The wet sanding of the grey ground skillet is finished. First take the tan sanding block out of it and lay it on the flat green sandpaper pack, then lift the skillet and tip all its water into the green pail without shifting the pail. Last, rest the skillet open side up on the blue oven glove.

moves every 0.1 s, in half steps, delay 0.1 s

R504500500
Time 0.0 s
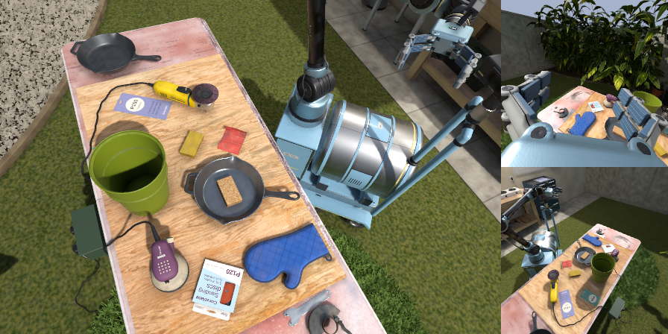C561 R612616383445509417419515556120

R496508497500502496500
R485520497500504491500
R468538495500508482500
R452554496499512473500
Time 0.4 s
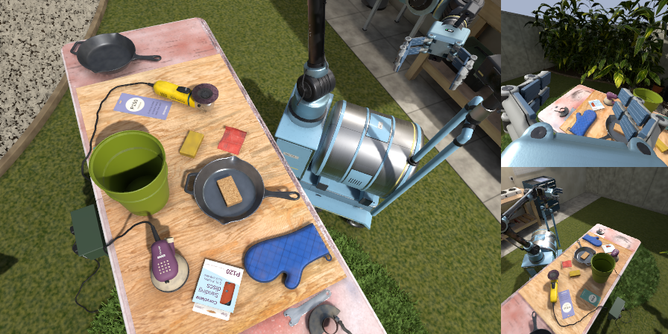C561 R611618383444511418420518557120

R443566494500516466500
R438570494499518464497
R438572494500518462500
R436574495500518462496
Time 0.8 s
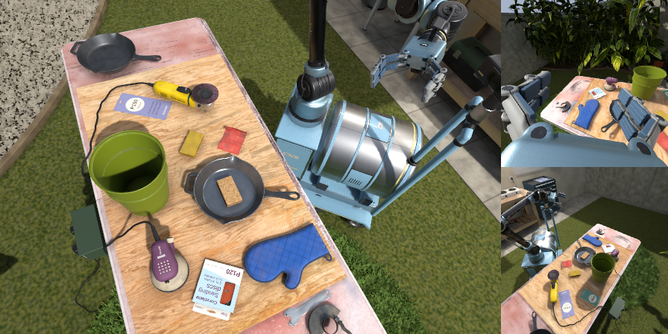C561 R600630382440522423431534564120

R436572495500518462500
R438572494501518463500
R436572495501516463500
R436572495500516462500
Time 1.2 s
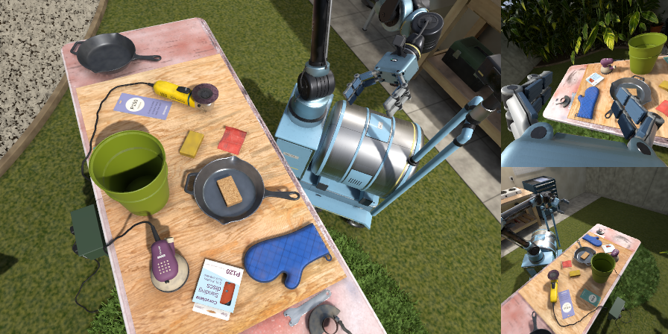C561 R585647381439539431453552571116

R435570496500518462500
R434570495501518463497
R432570496501518463500
R430570496499516464500
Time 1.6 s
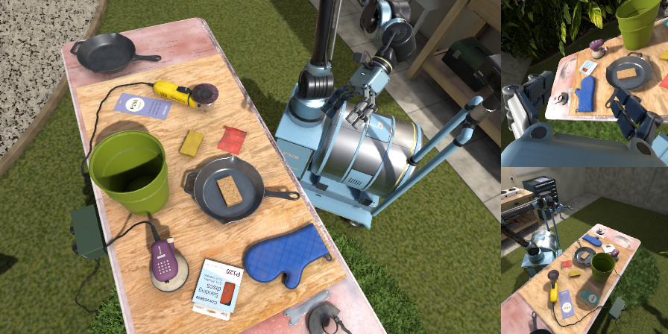C561 R571661380444554438477562575113

R430568496498518462500
R428568497498518462500
R427568496501518463500
R427568496501516463500
